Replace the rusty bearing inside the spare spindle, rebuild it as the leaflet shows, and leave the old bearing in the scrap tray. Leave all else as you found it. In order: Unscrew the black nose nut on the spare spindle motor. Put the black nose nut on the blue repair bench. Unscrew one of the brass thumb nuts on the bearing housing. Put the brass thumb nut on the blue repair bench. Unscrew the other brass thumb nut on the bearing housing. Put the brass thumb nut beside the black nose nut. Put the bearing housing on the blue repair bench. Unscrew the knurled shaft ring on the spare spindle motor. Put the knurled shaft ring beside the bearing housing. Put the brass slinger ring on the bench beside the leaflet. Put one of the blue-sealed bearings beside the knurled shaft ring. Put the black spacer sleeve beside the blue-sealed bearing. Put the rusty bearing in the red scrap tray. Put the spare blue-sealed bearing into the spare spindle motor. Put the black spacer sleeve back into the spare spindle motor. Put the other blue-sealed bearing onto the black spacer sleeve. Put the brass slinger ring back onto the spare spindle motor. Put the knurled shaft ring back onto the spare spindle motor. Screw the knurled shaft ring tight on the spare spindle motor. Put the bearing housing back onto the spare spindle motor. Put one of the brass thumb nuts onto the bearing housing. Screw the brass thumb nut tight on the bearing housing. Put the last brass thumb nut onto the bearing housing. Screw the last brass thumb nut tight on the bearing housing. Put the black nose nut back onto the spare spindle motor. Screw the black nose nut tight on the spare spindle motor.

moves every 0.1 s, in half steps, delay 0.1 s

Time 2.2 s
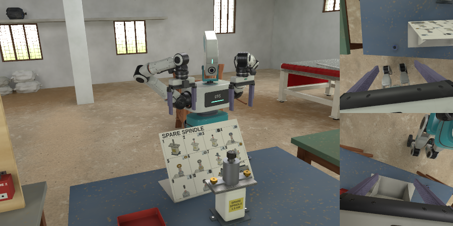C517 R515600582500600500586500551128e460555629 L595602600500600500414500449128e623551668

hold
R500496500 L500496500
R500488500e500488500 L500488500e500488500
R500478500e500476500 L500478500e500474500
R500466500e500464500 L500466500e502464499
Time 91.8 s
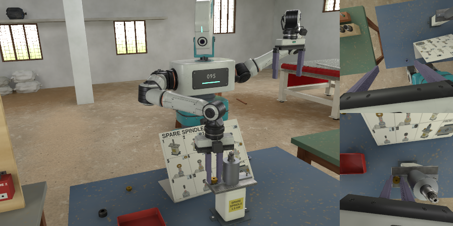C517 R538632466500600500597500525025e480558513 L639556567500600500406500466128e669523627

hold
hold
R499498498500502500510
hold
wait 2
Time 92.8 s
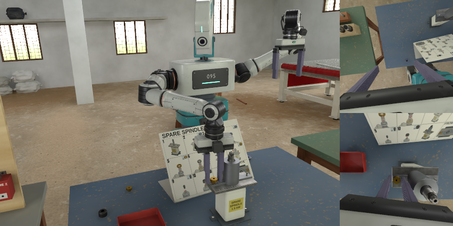C517 R538632466500600500600500501035e479558513 L639556567500600500406500466128e669523627

R502500499500618500500
R500500500500618500500
R500500500500618500500e500492500 Le498500501
R500500500500618500500
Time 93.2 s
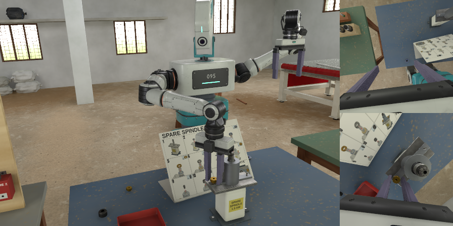C517 R538632466500600500564500423035e480558513 L639557567500600500406500466128e669523627

R500500500500618500500
R501500502500620500500
R500500500500620500500
R500500500500618500500
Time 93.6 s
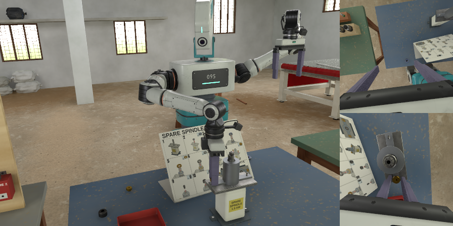C517 R538632466500600500479500402035e480557513 L639556567500600500406500466128e669523627

R500500500500618500500
R500500500500618500500
R500500500498618501500
R500500500498618501500e502490499
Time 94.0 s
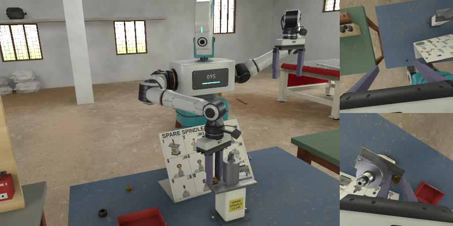C517 R538632466500600500411500455035e480557513 L639556567500600500406500466128e669523627

R500500500500618500500
R500500500500618500500
R498502501500618500500
R500500500500618500500
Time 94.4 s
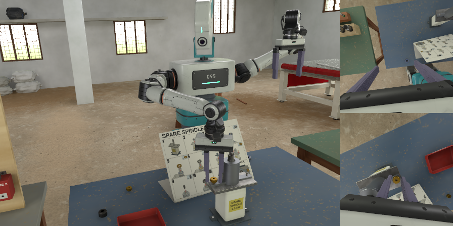C517 R538632466500600500409500542035e480556513 L639556567500600500406500466128e669523627

R500500500500618500500
R500500500500618500500
R500500500500610500466
R500500500500570500500
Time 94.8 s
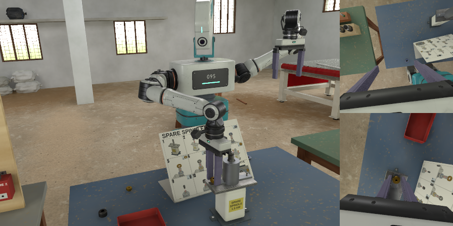C517 R538632466500600500475500597035e480555513 L639556567500600500406500466128e669523627

hold
hold
R500500500500500500500
hold
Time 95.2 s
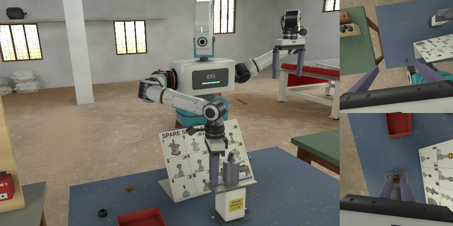C517 R538632466500600500495500600025e480555513 L639556567500600500406500466128e669523627

R500500500500492500500
R500500500500450500500e502496499
R500500500500406500500 Le502506495
R500500500500386500500
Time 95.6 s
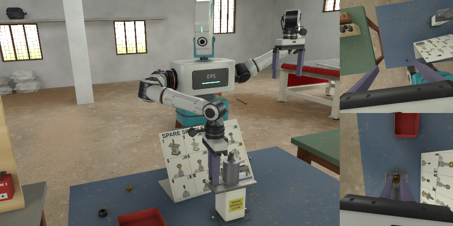C517 R538632466500600500460500592025e480555513 L639556567500600500406500466128e669523627

R500498500500382500500
R500498500500382500500
R500498500500382500500
R500498500500382500500
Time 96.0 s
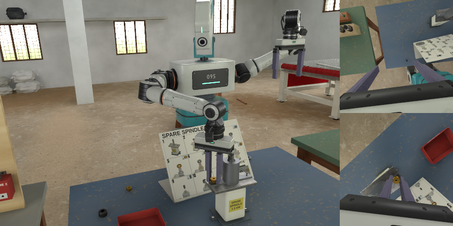C517 R538632466500600500404500526025e480556513 L639556567500600500406500466128e669524627

R500498500500380500500
R500498500500380500500
R498498501500382500500e498496501
R498498501500382500500
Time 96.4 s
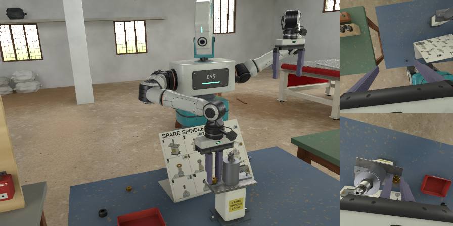C517 R538632466500600500419500441025e480557513 L639557567500600500406500466128e669524627

R498498501500382500500
R498498501500382500500
R498498501500382500500
R498498501500382500500
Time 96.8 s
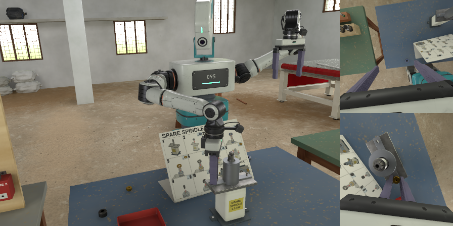C517 R538632466500600500496500400025e480557513 L639556567500600500406500466128e669524627

R498498501501382502500
R498498501501380502500
R498498501500380500500
R498496501500382500500
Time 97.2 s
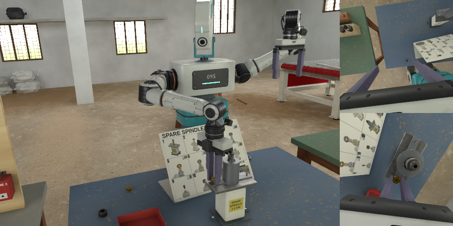C517 R538632466500600500576500435025e479558513 L639556567500600500406500466128e669524627

R498494501500382500500
R500494500500382500500e504494499
R500496500501390502500
R500496500501432502500
